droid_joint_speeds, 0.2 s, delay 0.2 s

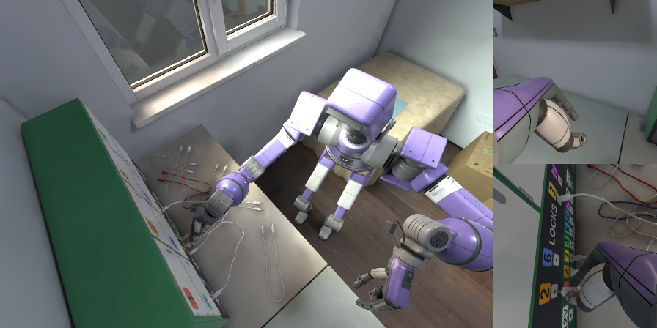R joints 78 24 -14 89 9 -100 145, 685 -320 120, 84 16 -52, -27 -72 -64, 0, tips 15 36 124, 16 56 125, 7 45 63, -10 43 56. L joints 120 68 -61 129 58 -79 99, 540 202 302, 43 -44 -79, -85 -50 -19, 13, tips 15 -27 124, 15 -67 125, 6 -44 74, -10 -40 66. Torso joints 343. Base. Camera 717 36 1006, -40 -37 -84, -59 81 -7

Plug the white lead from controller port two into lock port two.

[0.04, 0.06, -0.09, -0.04, 0.08, 0.03, 0.06, 1.00, 0.000, 0.000, 0.000, 0.000, 0.000, 0.000, 0.000, 0.000, 0.000, 0.000, 0.000, 0.000, 0.00, 0.00, 0.00, 0.00, 0.00, 0.00, 0.00, 0.86, 0.000, 0.000, 0.000, 0.000, 0.000, 0.000, 0.000, 0.000, 0.000, 0.000, 0.000, 0.000, 0.001, 0.000, 0.000, 0.00]
